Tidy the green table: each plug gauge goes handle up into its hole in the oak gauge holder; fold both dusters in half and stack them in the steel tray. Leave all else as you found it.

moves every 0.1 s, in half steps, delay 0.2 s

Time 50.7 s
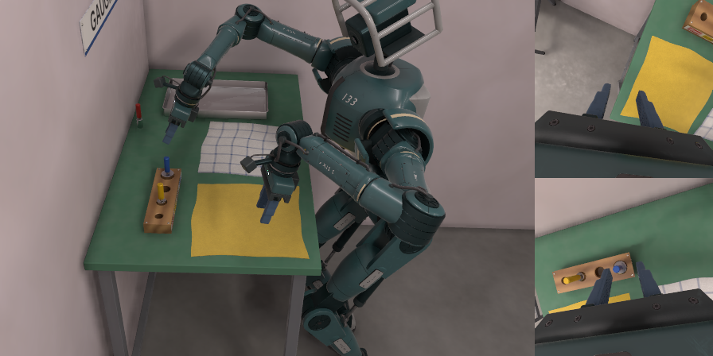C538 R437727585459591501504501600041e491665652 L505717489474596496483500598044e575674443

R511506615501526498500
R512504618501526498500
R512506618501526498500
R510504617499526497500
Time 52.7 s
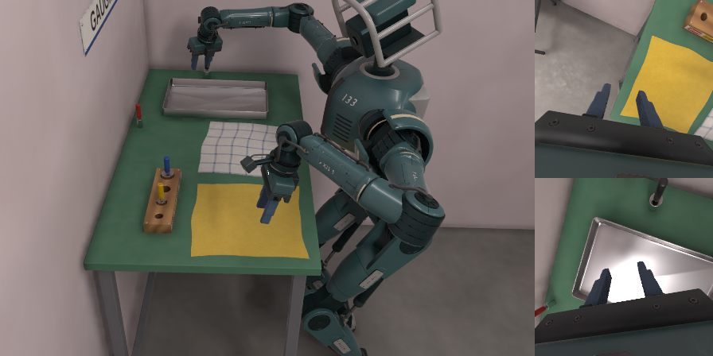C538 R450733710481594529585501552044e534682703 L505716489474596496483500598044e575674443

R511504609500526500500
R508504591500522500500
R505502567501516498500
R502500539502508501500
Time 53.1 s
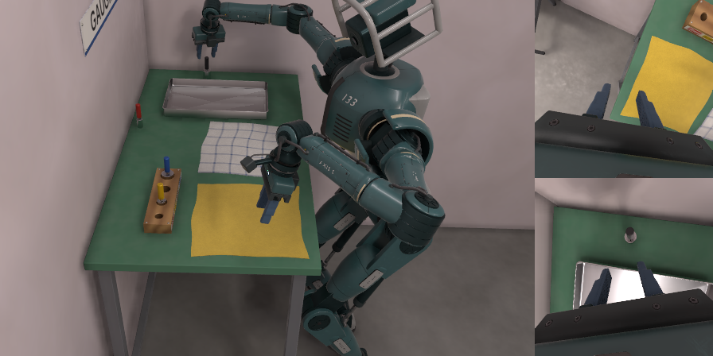C538 R452734734488594532594500534044e533682703 L505716489474596496483500598044e575674443

R499500516
R499500504
R498500499500500500500
hold
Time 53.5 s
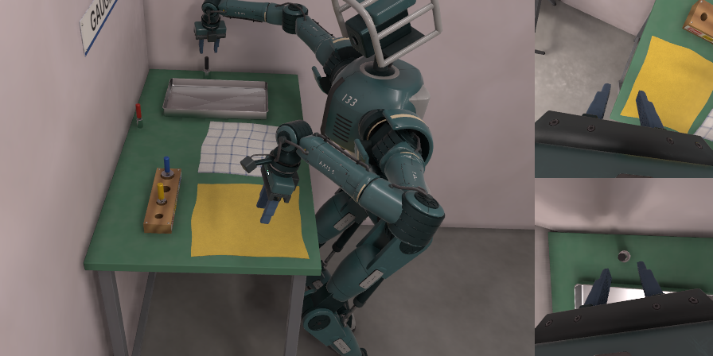C538 R453734744491594533596500527044e530681701 L505716489474596496483500598044e575674443

hold
R498516506
R496536511
R492550516
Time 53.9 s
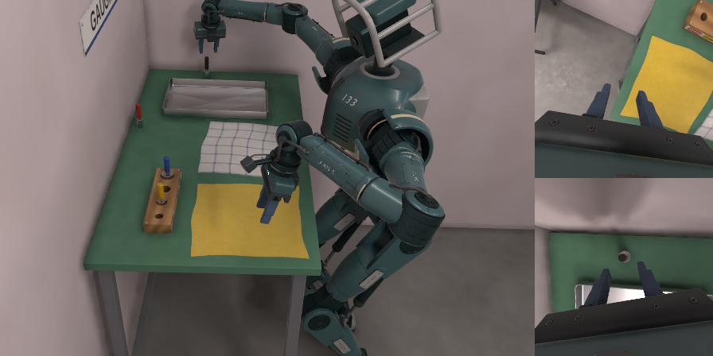C538 R453734744491594533596500527044e529681701 L505716489474596496483500598044e575674443

R491554520500500500493
R491556520
R494554519500500500494
R495544515
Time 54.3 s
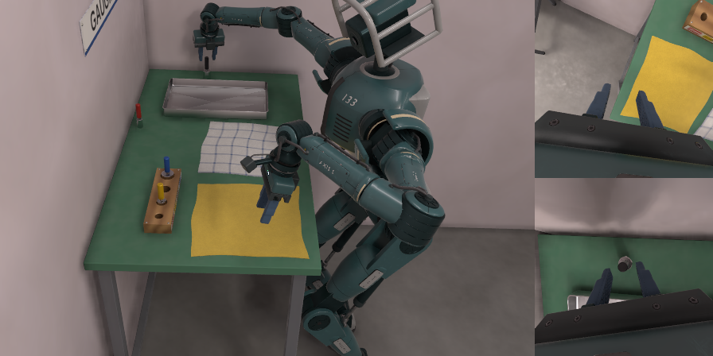C538 R452745748491594533596500527037e525683699 L505716489474596496483500598044e575674443

R496532511
R496516505
hold
hold
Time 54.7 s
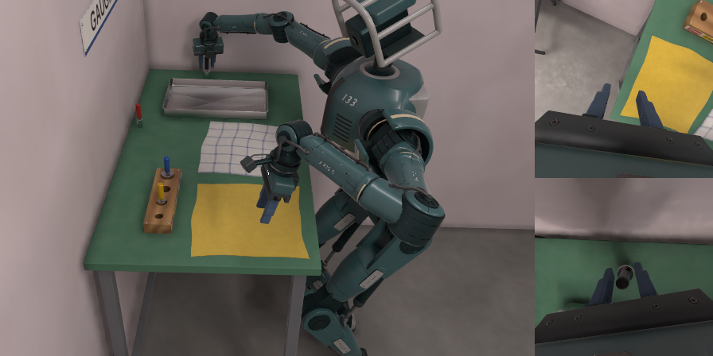C538 R451754751491594533596500527034e520687696 L505716489474596496483500598044e575674443

hold
R501500503500500500466
hold
R500500500
hold
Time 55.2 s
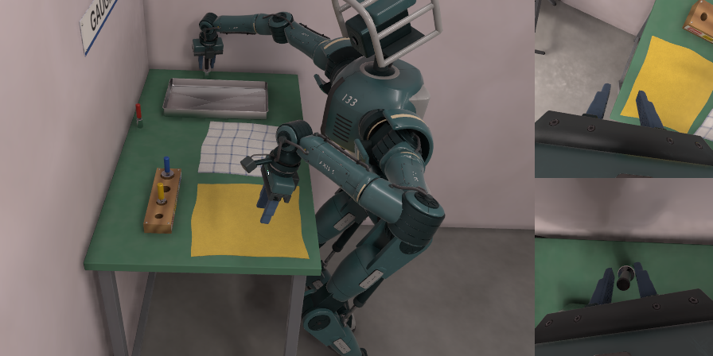C538 R451754751491594533596500527032e520687696 L505716489474596496483500598044e575674443

hold
hold
R498486499
R498460499e502478501
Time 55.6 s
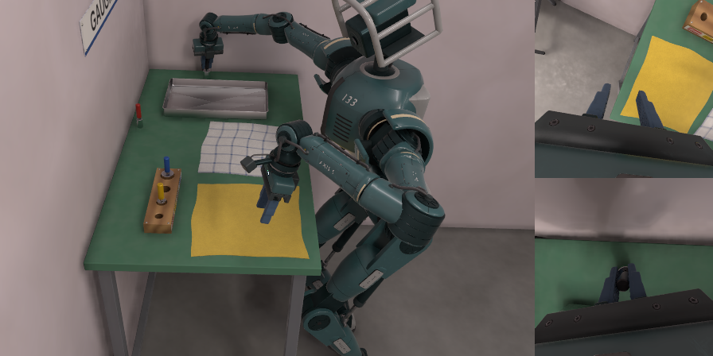C538 R451754751491594533596500527016e520687696 L505716489474596496483500598044e575674443

R500430500
R503404499
R502394492500498500500
R499396479500494500500
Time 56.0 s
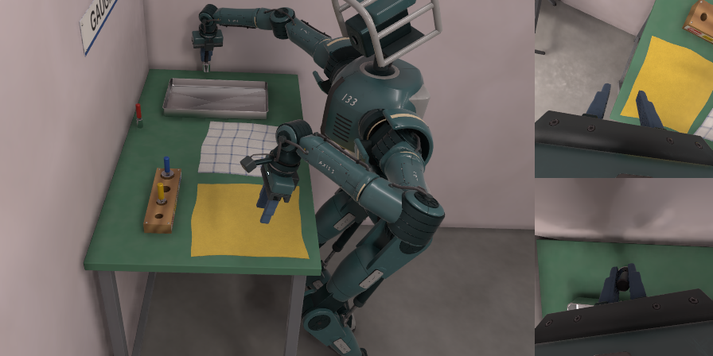C538 R450743751491594533596500527015e521684696 L505716489474596496483500598044e575674443

R495420450501484498500
R491458417501474498500
R489488393502466501500
R489498385500464500500
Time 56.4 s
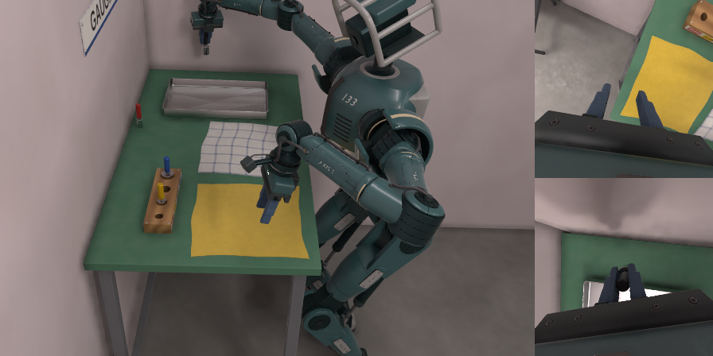C538 R450725743488594532594499535015e525677699 L505717489474596496483500598044e575674443

R489500385498464499500
R488500382498464499500
R490502383500464500500e506496502
R490500383500464500500
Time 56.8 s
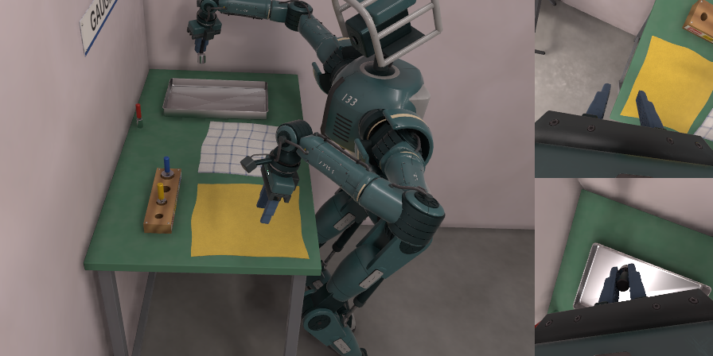C538 R447724719481594528581499558015e533679702 L505716489474597496483500598044e575674443

R488500382498462499500
R489502381498462499500
R489500381500464500500
R490500383500464500500
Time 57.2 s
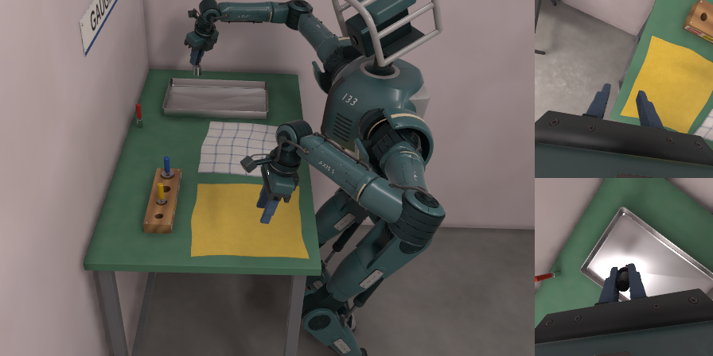C538 R445724695474594522563499578015e532678702 L505716489474596496483500598044e575674443

R490498383498464499500e467474479
R492500384498462499500
R491498386500464500500
R491500386500464500500
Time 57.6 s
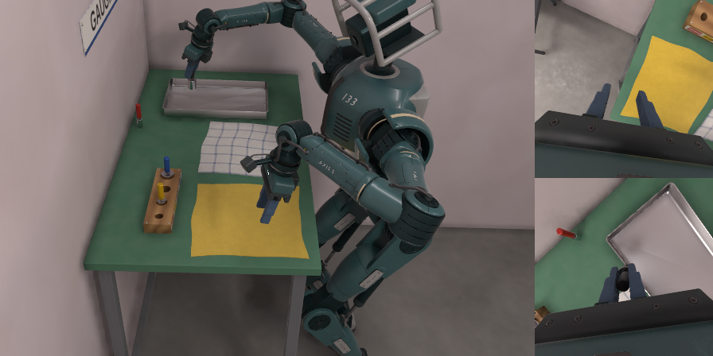C538 R443724670469594514540499592015e527675699 L505716489474596496483500598044e575674443

R490498383500464500500
R492498384500464500500e455474458
R492498384498464499500e454474453
R491498386500464500500e452480448
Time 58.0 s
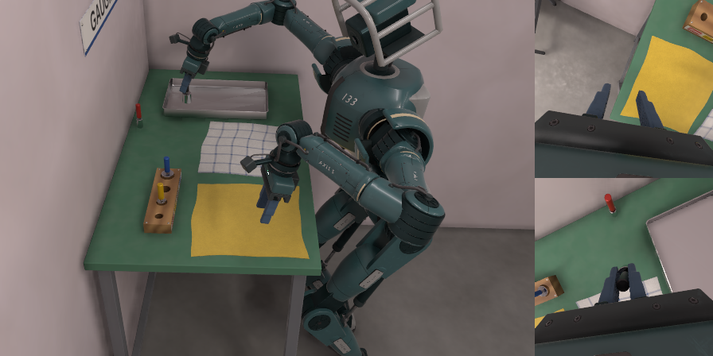C538 R441724645466594506514499599015e518670692 L505717489474596496483500598044e575674443

R492498384500464500500e451484444
R492498384499462502500e454486441
R494498384497464501500e455490437
R493498386498464499500e457492433
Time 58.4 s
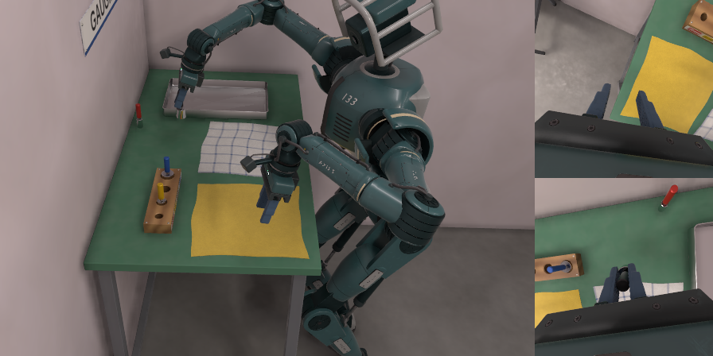C538 R439724620467594497487499599015e507666681 L505716489474596496483500598044e575674443

R491498386500464500500
R492498384500464500500
R494498384499464502500
R493498386499464502500
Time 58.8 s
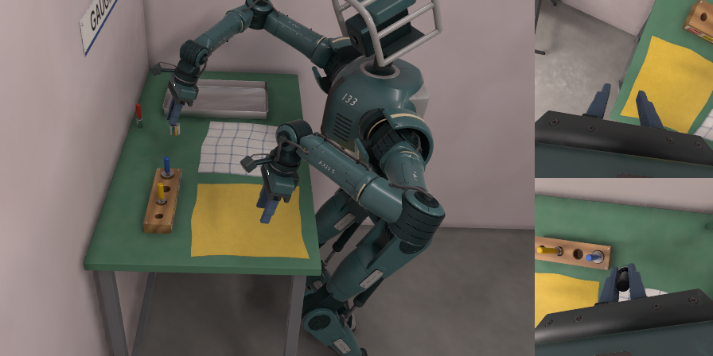C538 R437724596469594488461499592015e498664666 L505716489474596496483500598044e575674443

R493500386500464500500
R494502384500464500500
R496522404499470502500e481518422
R497554438499480502500e487528449
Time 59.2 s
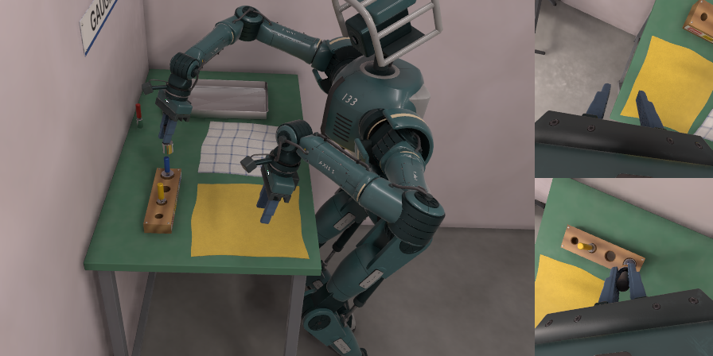C538 R436725571474594480438500579015e490666648 L505716489474596496483500598044e575674443

R497570470497490501500e489536475
R499562491498496499500
R500536500500500500500
R499514502
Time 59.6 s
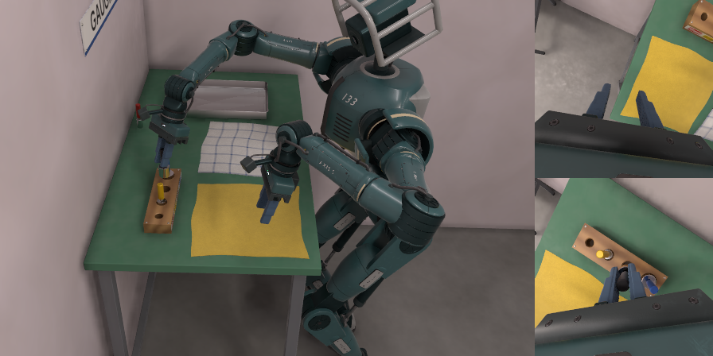C538 R435736559476594476428500570015e487672636 L505717489474597496483500598044e575674443

R500502500
hold
hold
R500518500
R498534499
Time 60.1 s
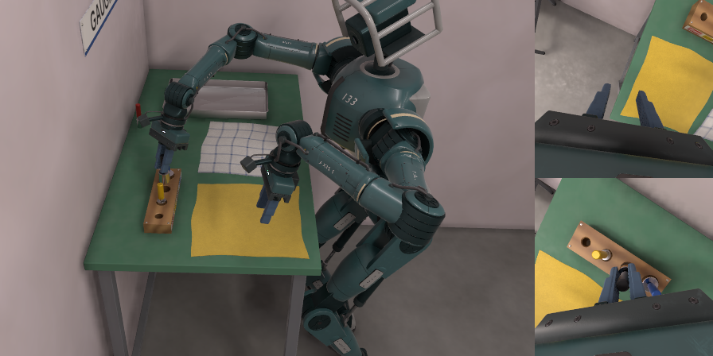C538 R435739559476594476429500570015e486675636 L505717489474596496483500598044e575674443

R498536499
R498526499
R500524500
R500524500
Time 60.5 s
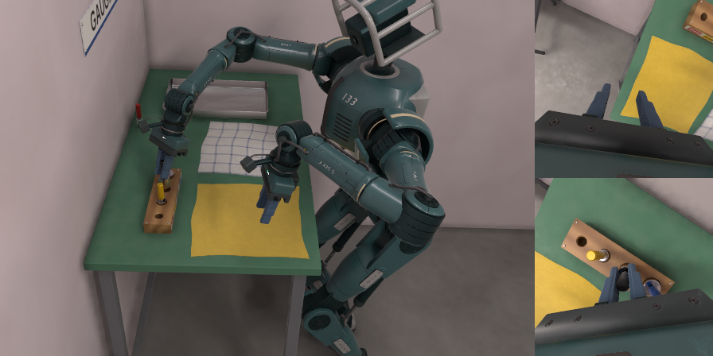C538 R435745558476594476429500570015e486677635 L505717489474597496483500598044e575674443

R499526502
R502526501
R500516500
hold
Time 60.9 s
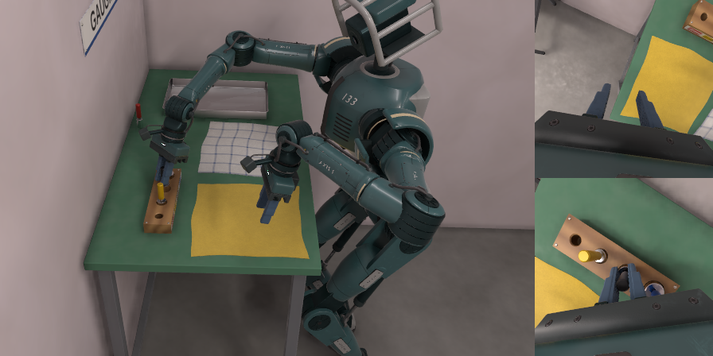C538 R435750559476594476428500570015e486680634 L505717489474596496483500598044e575674443

hold
hold
R500502500500500500523
hold
hold
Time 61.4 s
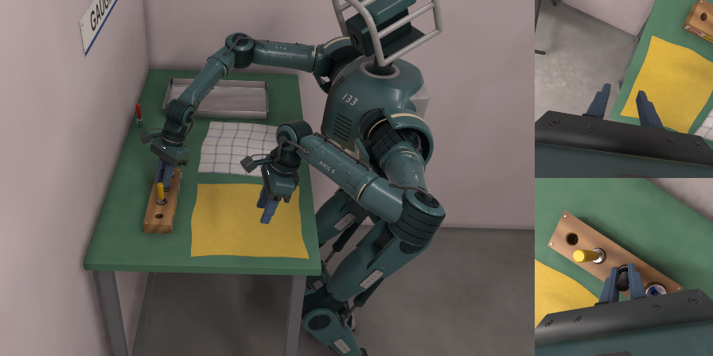C538 R435752559476594476429500570015e485681634 L505716489474596496483500598044e575674443

hold
hold
hold
R500486500
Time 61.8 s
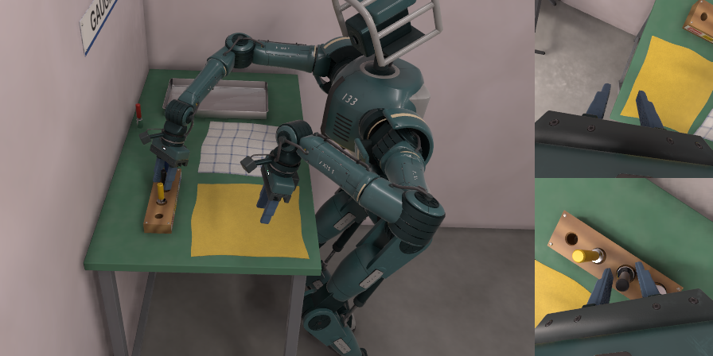C538 R435752559476594476429500570038e485682634 L505717489474596496483500598044e575674443

R500462500
R499434504
R499414508500502500500
R493414529499506502500
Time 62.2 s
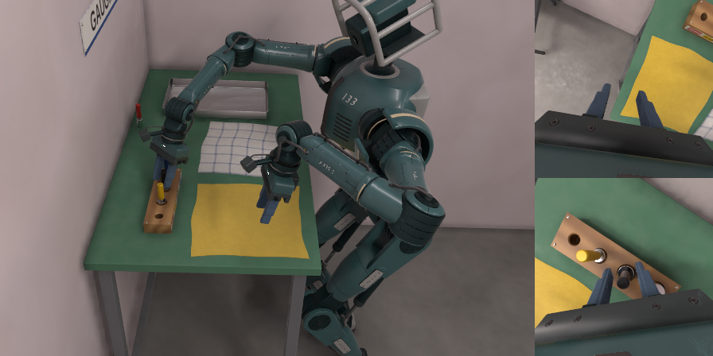C538 R435749559476594476429500570038e486680635 L505717489474596496483500598044e575674443

R483434560499514504500e514458549
R475462589499522504503
R471488600499524504500
R470502606498524506500
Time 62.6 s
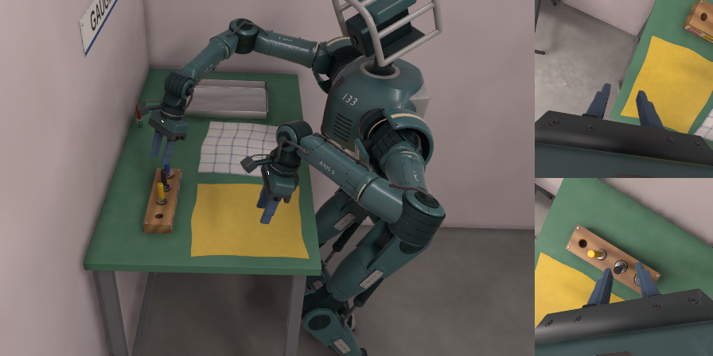C538 R433732565473593477432499574038e488671641 L505717489474596496483500598044e575674443

R470506606496526505500
R471504608496526505500
R471504606499526504500e525500559
R470504606499526504503e525500552
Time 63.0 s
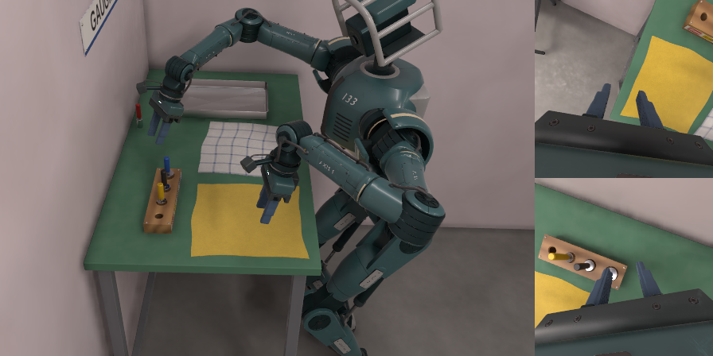C538 R426731587466592480447498585041e491670656 L505717489474596496483500598044e575674443

R470504606498526506500e526504550
R471506608498526506500e526508549
R471504606498524506500
R470504606498524506500
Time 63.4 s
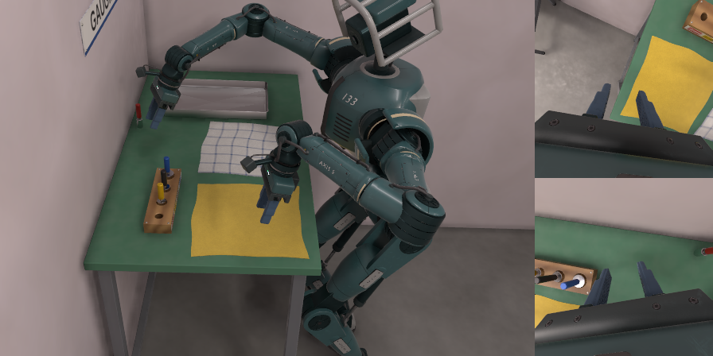C538 R420732610459590486464498593044e497671669 L505717489474596496483500598044e575674443

R470504606498526506500
R472506605498526506500
R473504601498524506500
R476502585499520504500
